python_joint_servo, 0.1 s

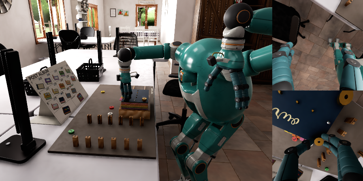R joints 101 48 -61 100 -94 99 159, 496 -75 872, -1 0 -100, -9 100 0, 20, tips 0 -17 146, 12 18 147, -12 21 147. L joints 86 130 -42 120 -55 97 -66, 319 424 1053, 0 0 -100, 0 -100 0, 126, tips 0 75 145, 12 -74 147, -12 -74 147. Torso joints 390. Base. Camera 776 846 1275, -33 -88 -35, -94 35 1
right.servo_j([1.760, 0.829, -1.060, 1.750, -1.633, 1.724, 2.770])
right.gripper.move(0.020)
right.move_thumb(0.000, -0.017, 0.146)
right.move_index(0.012, 0.018, 0.147)
right.move_middle(-0.012, 0.021, 0.147)
left.servo_j([1.496, 2.262, -0.724, 2.088, -0.963, 1.688, -1.154])
left.gripper.move(0.126)
left.move_thumb(0.000, 0.075, 0.145)
left.move_index(0.012, -0.074, 0.147)
left.move_middle(-0.012, -0.074, 0.147)
torso.move(0.390)
base.move(0.000, 0.000, 0.000)

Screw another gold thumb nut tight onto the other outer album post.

right.servo_j([1.766, 0.831, -1.068, 1.747, -1.630, 1.720, 2.340])
right.gripper.move(0.026)
right.move_thumb(0.000, -0.022, 0.146)
right.move_index(0.012, 0.020, 0.147)
right.move_middle(-0.012, 0.024, 0.147)
